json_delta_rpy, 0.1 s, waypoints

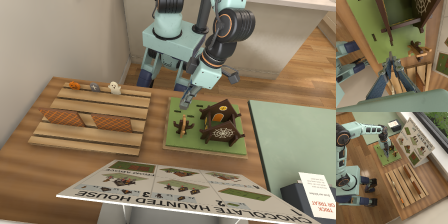R 390 252 88, 7 -22 -97, 94 35 -1, 7. Camera 772 340 545, -54 -21 -81, -45 89 7

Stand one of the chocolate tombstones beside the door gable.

{"arm": {"position": {"x": -1.8, "y": 34.3, "z": -17.0}, "rotation": {"roll": 0.2, "pitch": -0.6, "yaw": 0.8}, "grip": 0.00}}
